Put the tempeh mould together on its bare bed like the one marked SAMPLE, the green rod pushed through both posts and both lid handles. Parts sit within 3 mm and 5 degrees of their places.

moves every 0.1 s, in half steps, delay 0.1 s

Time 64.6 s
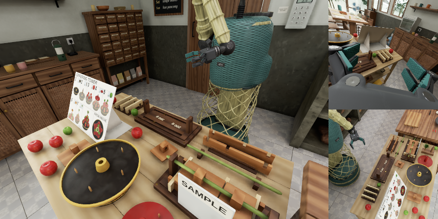C532 R533559472404524486486502599112e546445531

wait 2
R501502497502500499500
R502504493504498499500
R504508488508498497500
R508510485511498494500
R508512480513496494500e484512491
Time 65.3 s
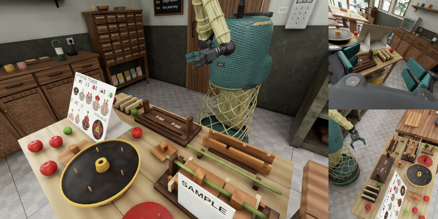C532 R534561469405527486485497599112e545446530

R509514476515496493500e481516487
R511518471518494492500e482518485
R516520467522492490500e480520484
R518522465521492489500e479520482
R519526462523490488500e477524480
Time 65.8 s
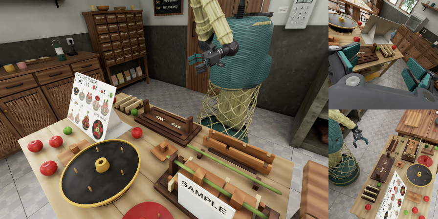C532 R538566461408537487479481596112e540450525

R521526457527488487500e474526479
R525526454528486484500e472528478
R526528451530484484500e471530476
R527530449530482484500e468536475
R528530446530480482500e469538477
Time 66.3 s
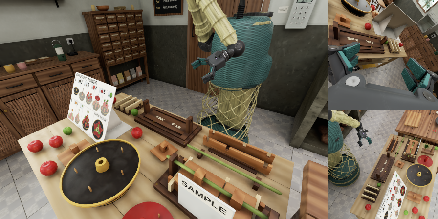C532 R545573449416553488463460584112e533459518

R532528445531478479500e467538477
R536528444531474479500e466542475
R535528442531472479500e466544475
R537528439530470477500e466548473
R537526439528468476500e466548475
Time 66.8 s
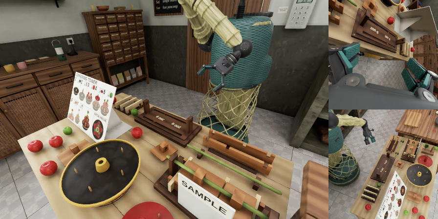C532 R554581433431571488437448558112e525471511

R537524439525466475500e467550477
R537522439525464475500e466556475
R537520439523464475500
R536520437521462476500
R534516438517462475500
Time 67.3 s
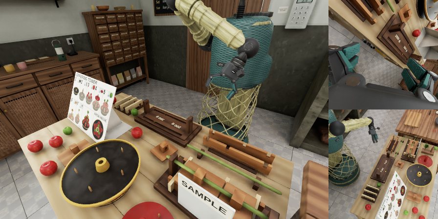C532 R564587416453587488413456520112e517485504

R533514441515460474500
R528512440511460475500
R525512441509460476500
R523510444507462477500
R521508444503462476500
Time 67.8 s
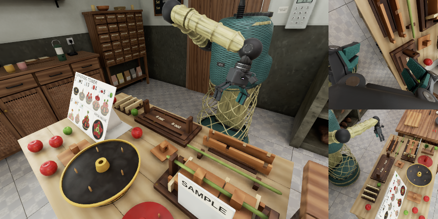C532 R572591400478597486405476482112e511500498

R518506446501462477500
R514506447499464479500
R511506450498468482500e488548489
R509504453494468483500e489544491
R506504456492470484500e485546494
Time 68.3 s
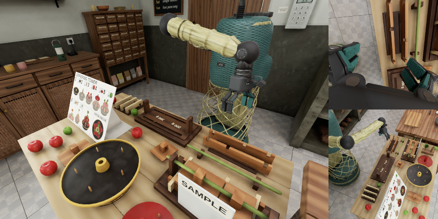C532 R576592386502599483413493452112e507515494

R501504458492474484500e485548494
R499504460492476484500e488544496
R499506465491478486500
R498504469490480489500
R497504472491482491500
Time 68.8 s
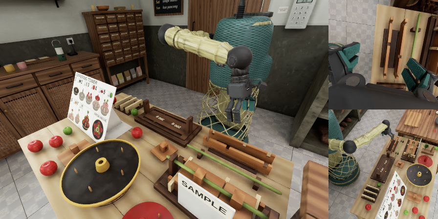C532 R576593376519596479426500433112e505527493

R496504474493484492500
R497502478494486494500
R496504482494490494500e497514499
R497502486494492494500e496510501
R496502489495494497500e496512501
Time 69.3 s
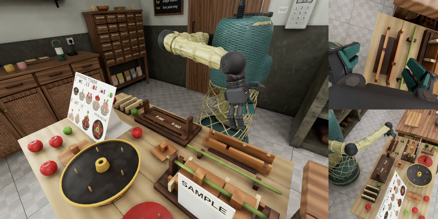C532 R575594370528593476434501425112e504533492

R497502492497496499500e498510501
R501500496497498499500
hold
hold
hold
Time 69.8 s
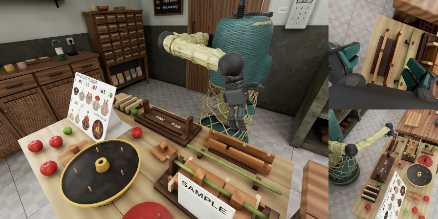C532 R575595369529592475436500423112e504534492

R500504500500500500460
R500522500500500500460
R500544500502500499460
R500570500502502499460
R500586500500502500460
R502586499
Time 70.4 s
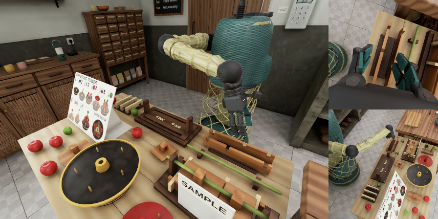C532 R575606369530592476435501424057e503542491

R502578499
R502558499
R501538502
R501518502
R500506500
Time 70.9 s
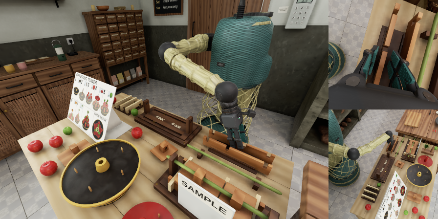C532 R575622369530592475435501424036e504549490

R500500500
R500498500502500499464
R500498500
hold
hold
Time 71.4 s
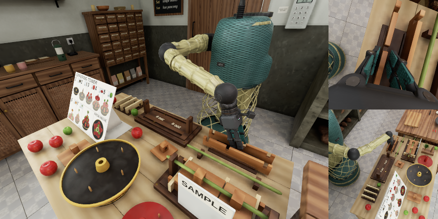C532 R575623369530592476435501424012e504549489

hold
hold
R500482500
R501460502
R494430506
R484412514498500501500
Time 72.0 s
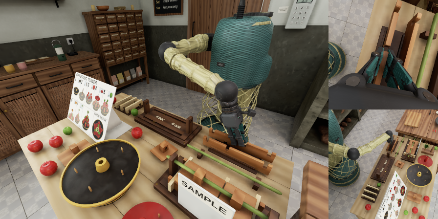C532 R575617369530592476435501424012e503545491

R463414534
R439428552499500503500
R421452566
R415472573500500500500
R411488574498500501500
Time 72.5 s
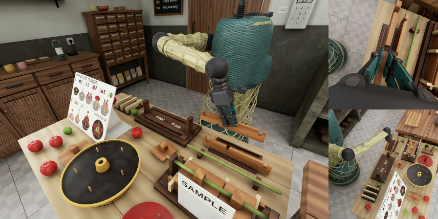C532 R560599382528592474435498424012e489535507

R409494575499500503500
R412498576
R410502577501500502500
R408502577499500503500
R408502577499500503500
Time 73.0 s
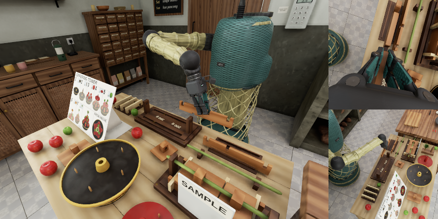C532 R536597402526592472435496424012e473534532

R410504577499500503500
R409510575499500503500
R411520574
R416532570501500502500
R436550553
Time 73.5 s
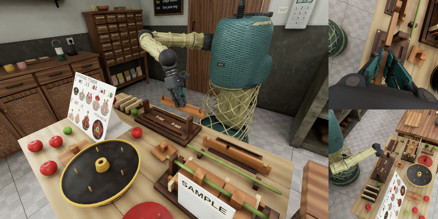C532 R512600422525592470435493425012e464537557

R457562535499500503500
R479558518e491536524
R492542507e497528503
R500522500
hold
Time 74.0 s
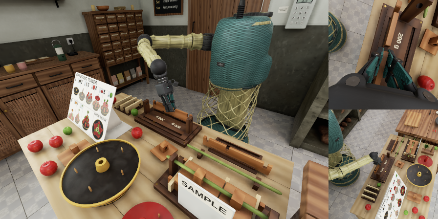C532 R503614429524592470435492425012e462544563

hold
hold
hold
R502504499502498499500
R503508501
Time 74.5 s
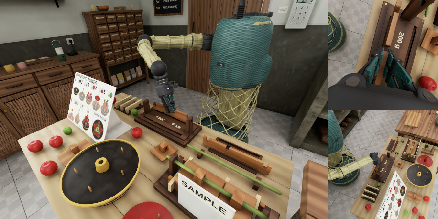C532 R504614429524592470435492424012e462544562

R502510499501500497500
R500508500
R502506499
R504504501
hold
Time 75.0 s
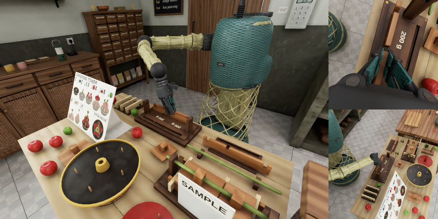C532 R504617429525592471435493424012e462545562

R502502499502500499500
R499504498505500496500
R497508499506498494500
R497510499506498494500
R497508499504500494500
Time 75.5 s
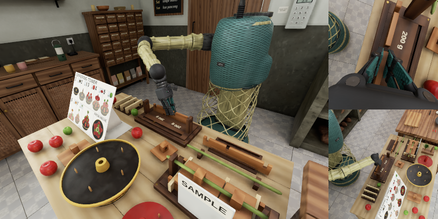C532 R504618429528592474435498424012e462547560

hold
hold
hold
R500500500500500500516
hold
hold
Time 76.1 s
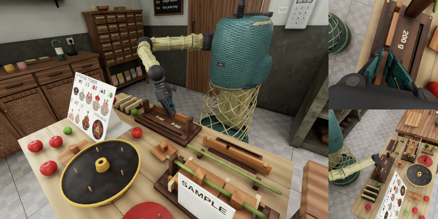C532 R504619428529592475435500424018e462547560

hold
hold
hold
R502478499
R504454499
R509422491
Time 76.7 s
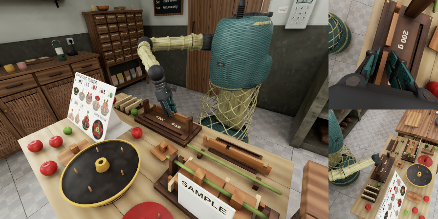C532 R504616428530592475435500424028e462545560

R520406477
R542412450
R566434427500500500508
R578462413
R581478408
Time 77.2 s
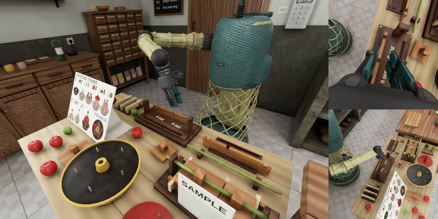C532 R514595416530592475435500424036e468534544

R583492407e544498397
R582498405
R582502405
R582502405
R583502407499502498500
